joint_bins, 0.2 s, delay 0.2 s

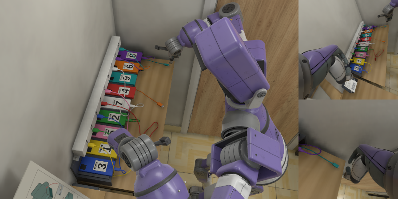R joints 90 89 -100 115 50 -87 135, 317 -498 920, 3 5 -100, -14 -99 -5, 5, tips 17 33 106, 18 61 107, 6 44 74, -10 40 66. L joints 139 74 -86 115 113 -79 2, 391 233 1265, 0 0 -100, -71 70 0, 5, tips 17 -32 106, 18 -62 108, 6 -43 74, -10 -41 66. Torso joints 491. Base. Camera 256 595 2078, 10 -57 -82, -98 -17 0

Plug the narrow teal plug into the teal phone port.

124 126 126 125 126 132 132 13 128 128 128 128 128 128 128 128 128 128 128 128 128 128 128 128 128 128 128 13 128 128 128 128 128 128 128 128 128 128 128 128 128 128 128 128
